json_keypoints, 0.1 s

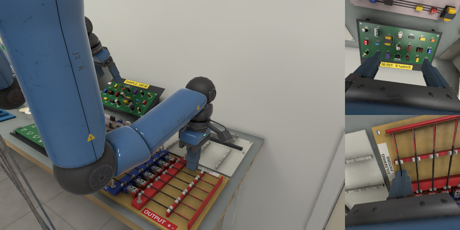R 427 -257 833, 0 0 -100, -100 -4 0, 2. L 551 239 985, 50 3 -87, -1 100 3, 94. Base. Camera -61 -505 1223, 76 51 -40, 58 -82 5
{"right": {"points": [426.7, -257.7, 953.4, 438.2, -257.0, 833.4, 415.8, -257.9, 833.4]}, "left": {"points": [491.1, 235.9, 1089.3, 550.4, 296.2, 986.9, 551.6, 182.3, 983.9]}, "base": [0.0, 0.0, 0.000]}

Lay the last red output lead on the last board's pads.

{"right": {"points": [426.9, -257.5, 953.4, 443.9, -256.6, 833.4, 410.6, -257.8, 833.3]}, "left": {"points": [490.8, 236.1, 1089.6, 550.2, 296.4, 987.2, 551.3, 182.4, 984.2]}, "base": [-0.1, 0.0, 0.000]}
